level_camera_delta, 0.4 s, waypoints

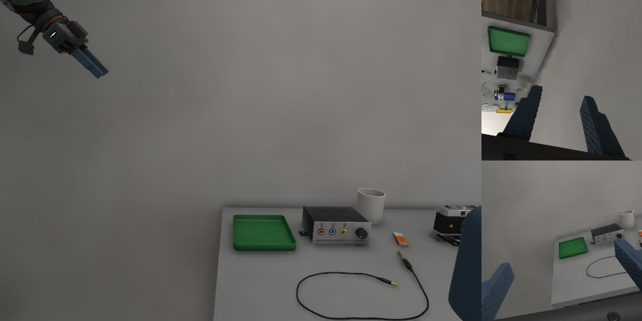R 104 28 30, -4 7 100, 100 5 3, 110. L -375 -75 699, 61 74 30, -22 -21 95, 43. Camera 356, 1 22 98, 100 -3 0

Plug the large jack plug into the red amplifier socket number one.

R500500499500500500500 L589475482522515513500
